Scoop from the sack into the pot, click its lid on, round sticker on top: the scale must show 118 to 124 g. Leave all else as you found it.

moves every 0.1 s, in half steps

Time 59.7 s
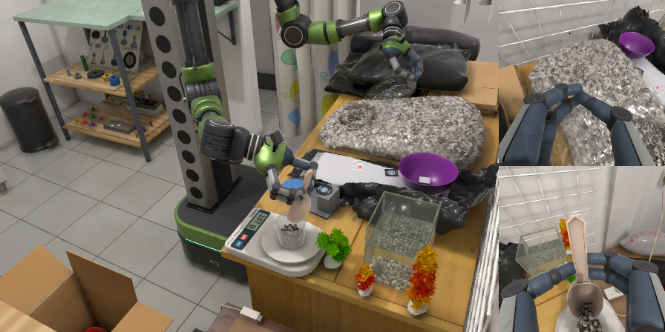C536 R514651427559531426422499438011t500485628i512513630m488513630e451646540 L613663574537561430411500454000t500498640i512492642m488494650e528644650

R471494536464500468500
R474496533465500470500
R475498531468500472500
R476498530470500473500
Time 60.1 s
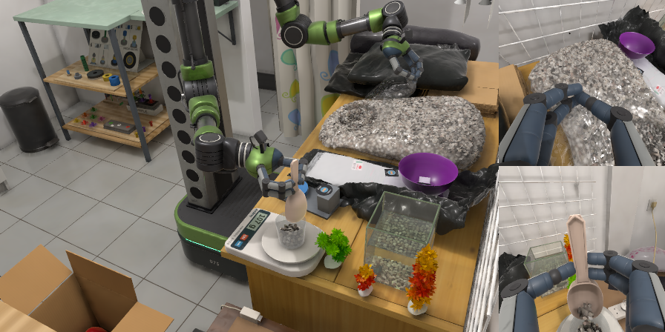C536 R510650432562506422422501438011t500485628i512513630m488513630e448648549 L613663574537561430411500454000t500498640i512492642m488494650e528644650

R476500530472500474500
R476502530470500476500
R476504530470500476500
R476506530470502476500
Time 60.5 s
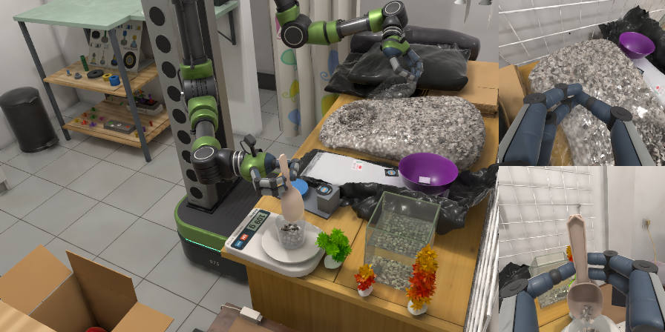C536 R506650437562485423422501437011t500485628i512513630m488513630e447648554 L613663574537561430411500454000t500498640i512492642m488494650e528644650

R476508530472500474500
R477510528472500474500
R477510528472500474500 Lm500524486
R478510526472500477500
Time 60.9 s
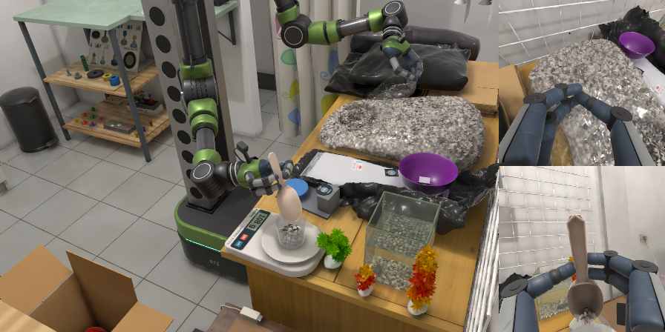C536 R502652441558464427422503437011t500485628i512513630m488513630e447648554 L613663574537561430411500454000t500498640i512492642m488493650e528644650

R482510521477500481500
R485506517483500485500
R492504511490500490500
hold
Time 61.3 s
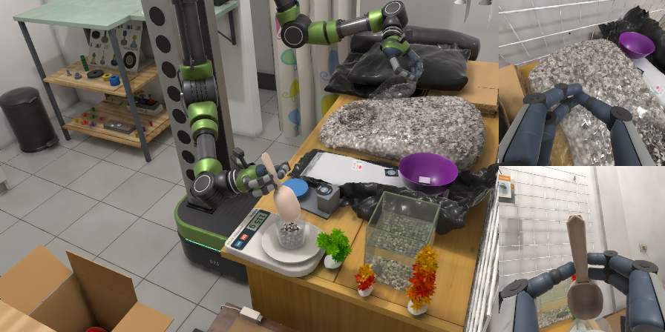C536 R500653443554453431422503437011t500485628i512513630m488513630e447648551 L613663574537561430411500454000t500497640i512492642m488493650e528644650

hold
hold
hold
hold
